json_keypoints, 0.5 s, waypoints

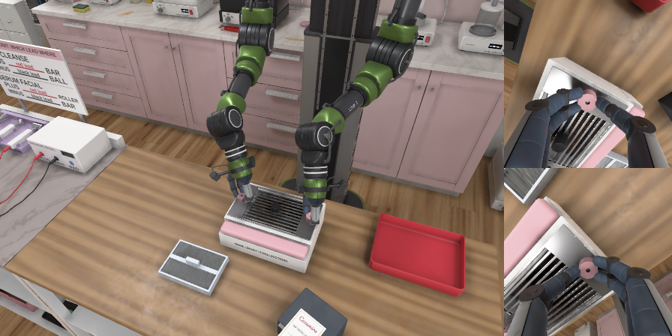R 540 -108 108, -1 -2 -100, -60 -80 2, 17, tips 0 -19 144, 12 15 146, -12 15 145. L 538 104 108, -1 -1 -100, 91 42 -1, 17, tips 0 19 145, 12 -15 146, -12 -16 146. Base. Camera 1162 240 887, -65 -32 -69, -40 91 -5
{"right": {"points": [541.6, -105.7, 227.7, 551.5, -93.0, 107.4, 529.2, -122.3, 108.1], "thumb": [0.0, -18.9, 144.3], "index": [11.5, 15.2, 146.1], "middle": [-11.5, 14.9, 145.4]}, "left": {"points": [539.5, 106.1, 228.0, 555.2, 112.1, 107.8, 521.7, 96.6, 108.3], "thumb": [0.0, 18.6, 144.8], "index": [11.5, -15.1, 145.8], "middle": [-11.5, -15.8, 145.9]}, "base": [0.0, 0.0, 0.000]}

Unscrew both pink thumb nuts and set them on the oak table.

{"right": {"points": [539.9, -106.5, 228.1, 534.2, -97.9, 108.0, 546.2, -116.7, 108.2], "thumb": [0.0, 7.7, 131.1], "index": [11.5, -6.6, 136.2], "middle": [-11.5, -4.8, 136.6]}, "left": {"points": [538.3, 104.9, 228.3, 537.4, 114.9, 108.2, 539.3, 92.6, 108.4], "thumb": [0.0, -10.0, 130.3], "index": [11.5, 4.9, 137.0], "middle": [-11.5, 5.4, 136.4]}, "base": [-0.2, 0.1, 0.000]}
